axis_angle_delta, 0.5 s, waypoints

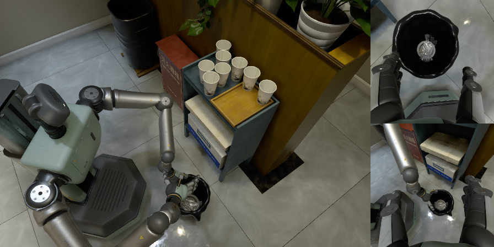R 554 -11 766, -1 81 -59, 100 -4 -7, 126, tips 0 -75 145, 23 74 147, 0 74 147, -23 74 147. L 516 74 373, 35 -11 -93, -7 -99 9, 126, tips 0 76 145, 23 -74 147, 0 -74 146, -23 -74 147. Camera 665 -398 1859, -12 52 -85, 98 20 -1

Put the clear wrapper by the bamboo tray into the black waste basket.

done
